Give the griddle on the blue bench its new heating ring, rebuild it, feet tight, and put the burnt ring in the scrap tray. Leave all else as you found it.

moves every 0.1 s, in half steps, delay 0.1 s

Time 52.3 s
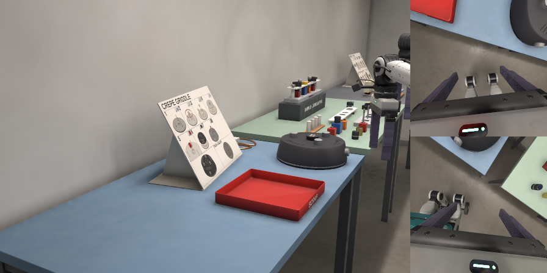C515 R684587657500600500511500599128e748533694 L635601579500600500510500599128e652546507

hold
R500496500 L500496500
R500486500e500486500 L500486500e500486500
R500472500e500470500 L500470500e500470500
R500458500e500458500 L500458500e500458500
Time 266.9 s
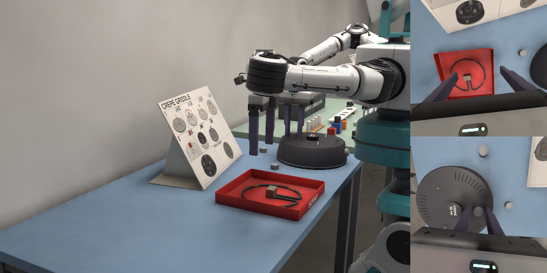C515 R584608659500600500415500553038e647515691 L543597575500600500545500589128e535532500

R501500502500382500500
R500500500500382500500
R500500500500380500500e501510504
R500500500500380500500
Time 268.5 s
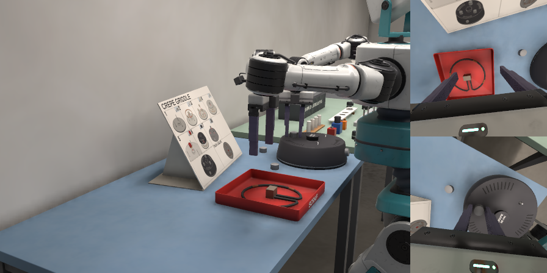C515 R584608659500600500599500487038e649526695 L543597575500600500545500589128e535531500

R500500500500380500500
R500500500500390500462
R500500500500432500500
hold
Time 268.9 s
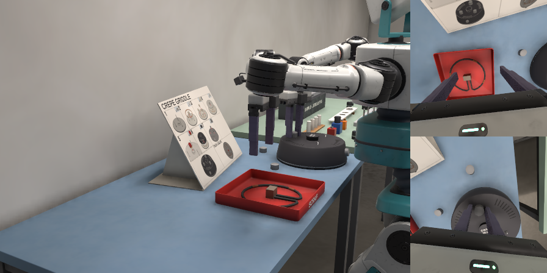C515 R584608659499600500577501564038e649528695 L543597575500600500545500589128e535532500

hold
R499500498500508500500
R499500498500550500500
R499500498500594500500
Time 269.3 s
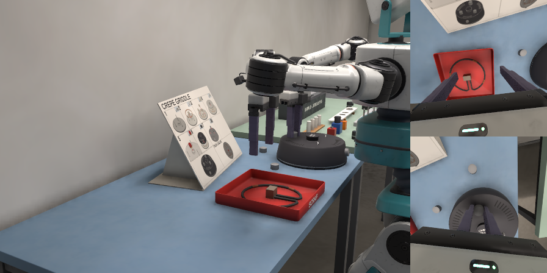C515 R584608659500600500579500562029e649528695 L543597575500600500545500589128e535532500

R499500498500616500500e497490497
R499500498500620500500
R499500498500620500500
R499500498500620500500e496486495
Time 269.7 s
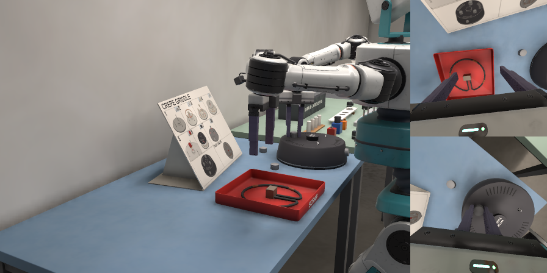C515 R584608659500600500598500481029e649526695 L543597575500600500545500589128e535532500

R497500499500620500500
R497500499500620500500
R497500499500618500500
R497500499500618500500
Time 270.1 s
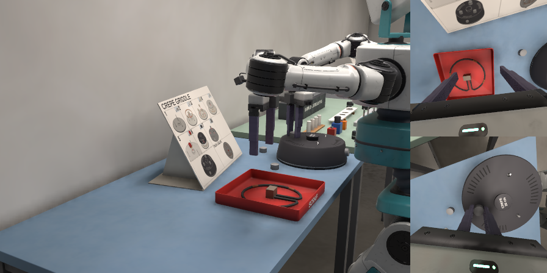C515 R584608659500600500546500411029e649524694 L543597575500600500545500589128e535532500

R497500499500620500500e496484495
R497500499500620500500
R497500499500620500500
R497500499500620500500
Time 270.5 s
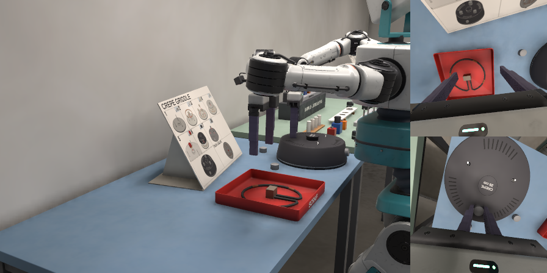C515 R584608659500600500460500408029e648522693 L543597575500600500545500589128e535532500

R497500499500620500500e498482494
R497500499500620500500
R497500499500620500500
R497500499500620500500
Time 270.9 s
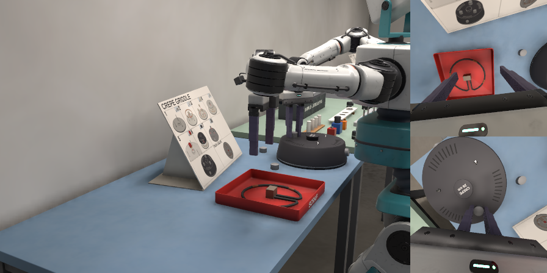C515 R584608659500600500403500475029e648519692 L543597575500600500545500589128e535532500

R497500499500620500500
R497500499500612500510
R497500499500570500509
hold
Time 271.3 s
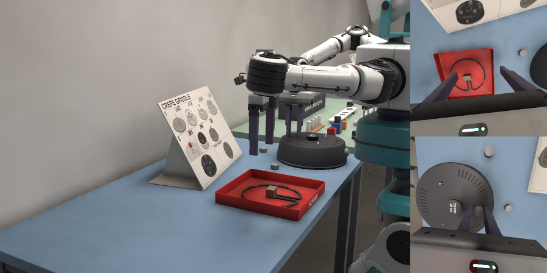C515 R584608659500600500416500554029e648517691 L543597575500600500545500589128e535532500

R500500500
hold
hold
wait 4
R500500500500452500500e500500500
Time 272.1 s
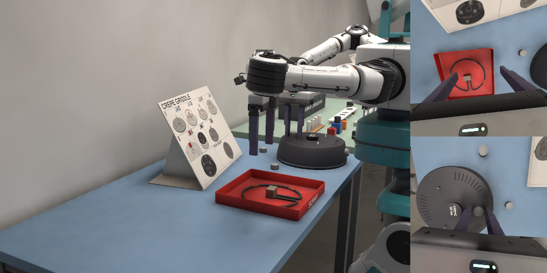C515 R584608659500600500418500557038e647516691 L543597575500600500545500589128e535532500

R500500500500402500500
R500500500500382500500
R500500500500380500500
R500502500500380500500
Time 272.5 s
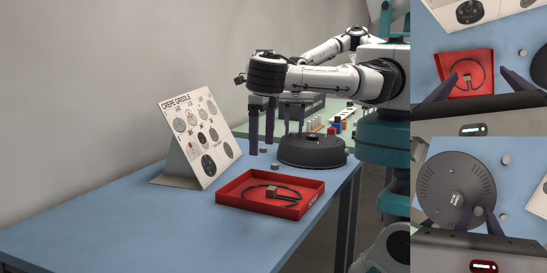C515 R584608659500600500400500503038e648518692 L543597575500600500545500589128e535532500

R500500500500380500500e504510505
R500500500500380500500
R498500501498380501500
R500502500498382501500e503508503
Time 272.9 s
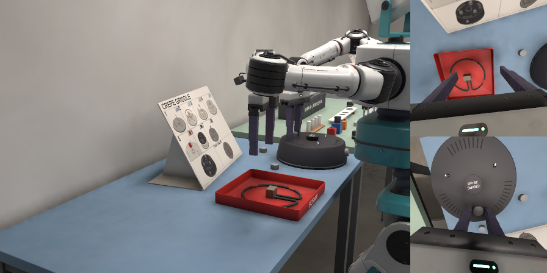C515 R584608659500600500436501423038e648521693 L543597575500600500545500589128e535532500

R500500500500382500500
R500498500500380500500
R500500500500380500500
R500500500500380500500
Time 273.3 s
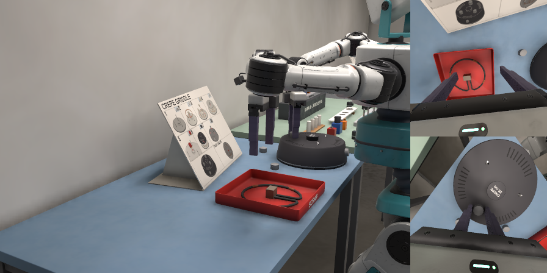C515 R584608659500600500520500402038e648523694 L543597575500600500545500589128e535532500

R500500500500380500500e501506502
R500500500498382501500
R500502500500382500500
R500502500500380500500
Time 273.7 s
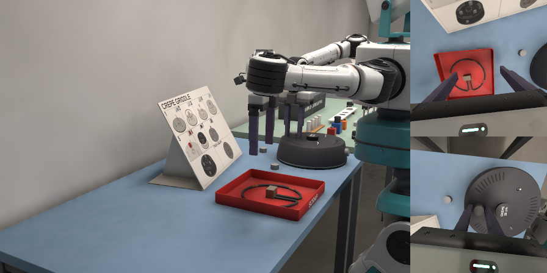C515 R584608659500600500589500454038e649526694 L543597575500600500545500589128e535532500

R500500500500380500500e500502500
R500500500500382500500
R500500500500380500500
R500500500500380500500
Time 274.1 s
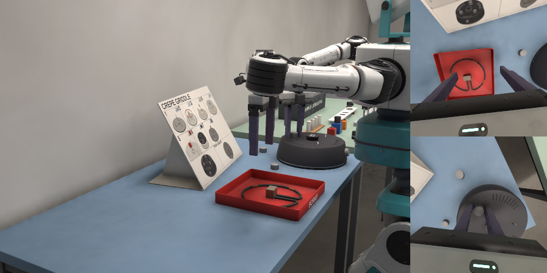C515 R584608659500600500591500541038e649527695 L543597575500600500545500589128e535532500

R500500500500390500462
R500498500500432500500
hold
hold
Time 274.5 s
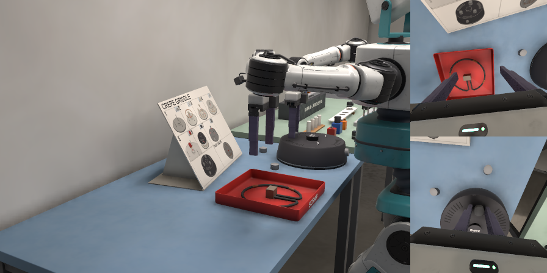C515 R584608659500600500540501592035e649529695 L543597575500600500545500589128e535532500

R499500498500508500500
R499500498500550500500e497490497
R499500498500596500500
R499500498500616500500
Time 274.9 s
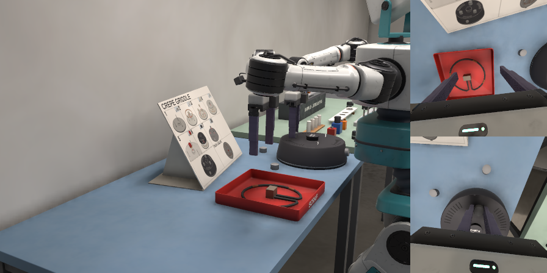C515 R584608659500600500553500585029e649529695 L543597575500600500545500589128e535532500

R499500498500618500500
R499500498500618500500e497488497
R499500498500620500500
R499500498500620500500
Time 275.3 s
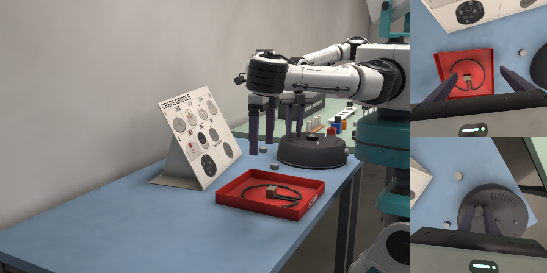C515 R584608659500600500599500514029e649527695 L543597575500600500545500589128e535532500

R499500498500620500500
R499500498500620500500e496486495
R497500499500620500500
R497500499500618500500
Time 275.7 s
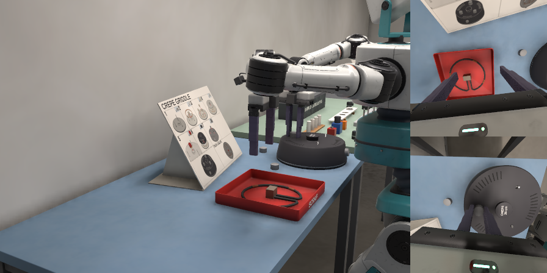C515 R584608659500600500572501431029e649525694 L543597575500600500545500589128e535532500

R497500499498618501500
R497500499498620501500e496486495
R497502499498620501500
R497500499498620501500
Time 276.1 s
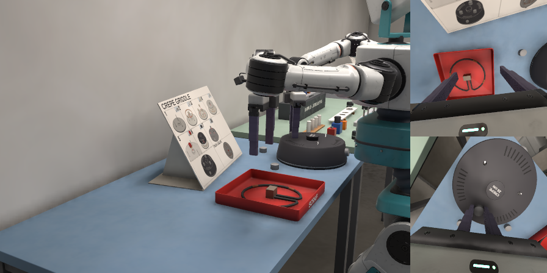C515 R584608659500600501491501400029e648523693 L543597575500600500545500589128e535532500

R497500499498620501500
R497500499500620500500
R498500501501620502500e498484494
R498502501501620502500
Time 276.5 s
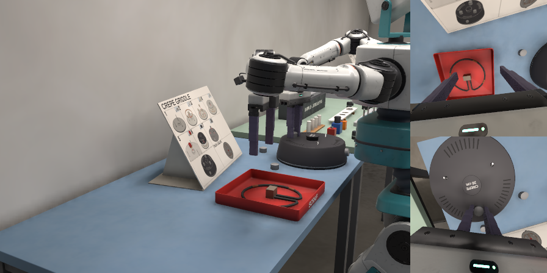C515 R584608659501600500417501444029e648521693 L543597575500600500545500589128e535532500

R498502501500622500500
R498500501500624500500
R498500501500616500500e497482492
R499500498500574500500
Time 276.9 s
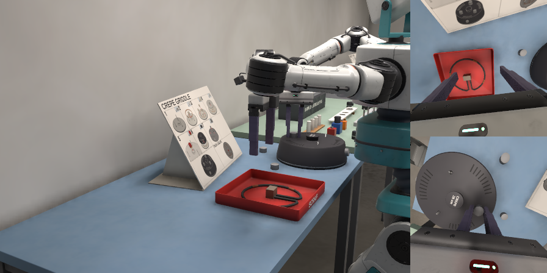C515 R584608659500600500404500529029e648518692 L543597575500600500545500589128e535532500

R497500499500530500500
hold
hold
R500500500500502500516
